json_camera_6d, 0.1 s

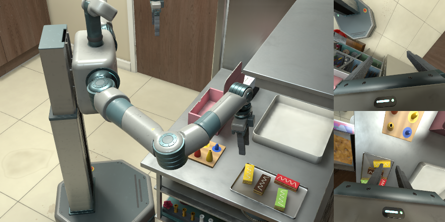R 303 142 1558, 17 78 60, 38 -61 69, 46. L -62 -461 2199, -1 78 62, -13 -61 78, 128. Base. Camera 2040, 0 -78 -62
{"right": {"position": [0.303, 0.142, 1.558], "rotation": [-0.909, -0.116, 0.401, 0.384, -0.611, 0.692], "gripper": 0.046}, "left": {"position": [-0.062, -0.461, 2.199], "rotation": [-0.991, 0.079, -0.108, -0.134, -0.615, 0.777], "gripper": 0.128}, "base": [0.000, 0.000, 0.000]}

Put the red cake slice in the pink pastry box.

{"right": {"position": [0.377, 0.170, 1.528], "rotation": [-0.869, -0.202, 0.451, 0.480, -0.564, 0.673], "gripper": 0.046}, "left": {"position": [-0.062, -0.461, 2.199], "rotation": [-0.991, 0.079, -0.108, -0.134, -0.615, 0.777], "gripper": 0.128}, "base": [0.000, 0.000, 0.000]}
